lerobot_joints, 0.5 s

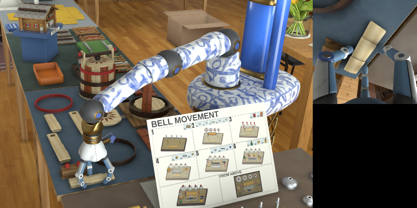R joints -6 85 -14 27 14 69 -71, 715 29 19, 1 -1 -100, 34 94 0, 64, tips 0 -40 146, 35 20 146, -34 20 147. Torso joints 575. Base. Camera 1390 1041 899, -61 -65 -44, -74 67 4
{"j1.pos": -5.9, "j2.pos": 84.5, "j3.pos": -13.9, "j4.pos": 27.1, "j5.pos": 14.4, "j6.pos": 68.6, "j7.pos": -70.8, "grip.pos": 45, "thumb_x.pos": 0.0, "thumb_y.pos": -40.4, "thumb_z.pos": 146.4, "index_x.pos": 34.8, "index_y.pos": 20.2, "index_z.pos": 146.3, "middle_x.pos": -34.5, "middle_y.pos": 19.8, "middle_z.pos": 146.6, "t1.pos": 574.9, "forward.pos": 0.0, "left.pos": 0.0, "turn_left.pos": 0.0}

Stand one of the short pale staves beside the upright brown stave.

{"j1.pos": -5.8, "j2.pos": 85.1, "j3.pos": -13.8, "j4.pos": 26.5, "j5.pos": 14.4, "j6.pos": 68.5, "j7.pos": -70.7, "grip.pos": 38, "thumb_x.pos": 0.0, "thumb_y.pos": -32.4, "thumb_z.pos": 146.4, "index_x.pos": 28.4, "index_y.pos": 16.2, "index_z.pos": 146.3, "middle_x.pos": -27.5, "middle_y.pos": 15.8, "middle_z.pos": 146.6, "t1.pos": 574.9, "forward.pos": 0.0, "left.pos": 0.0, "turn_left.pos": 0.0}
